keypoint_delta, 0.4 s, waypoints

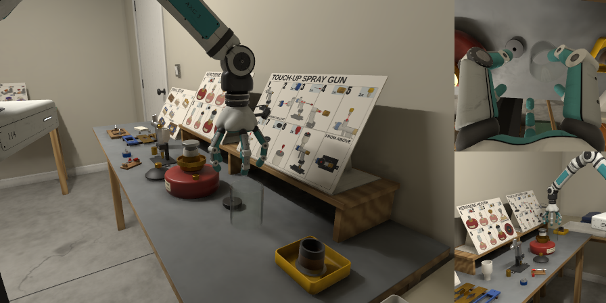R 22 243 685, -1 100 0, -34 0 -94, 101, tips 0 -58 146, 55 -18 146, 34 47 147, -34 47 147, -55 -18 147. Camera 402, 0 30 95, 100 1 0

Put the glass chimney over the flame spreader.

R524521469501499504500499495t500501500i500500500m500500500r500500500l500500500
